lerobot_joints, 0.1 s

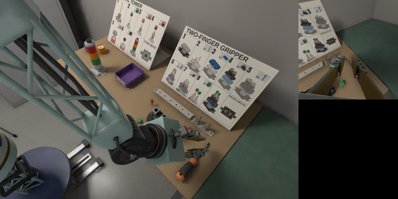R joints 51 51 110 -37 -31 32, 714 -676 99, 66 -33 -67, -60 -77 -21, 30. Torso joints 152. Base. Camera 429 -722 687, 40 44 -80, 73 -69 -1
{"j1.pos": 50.9, "j2.pos": 50.8, "j3.pos": 109.9, "j4.pos": -36.9, "j5.pos": -30.8, "j6.pos": 32.1, "grip.pos": 17, "t1.pos": 151.7, "forward.pos": 0.0, "left.pos": 0.0, "turn_left.pos": 0.0}

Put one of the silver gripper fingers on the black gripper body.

{"j1.pos": 45.0, "j2.pos": 48.8, "j3.pos": 103.9, "j4.pos": -27.1, "j5.pos": -10.5, "j6.pos": 33.2, "grip.pos": 17, "t1.pos": 151.6, "forward.pos": -0.1, "left.pos": 0.1, "turn_left.pos": 0.0}
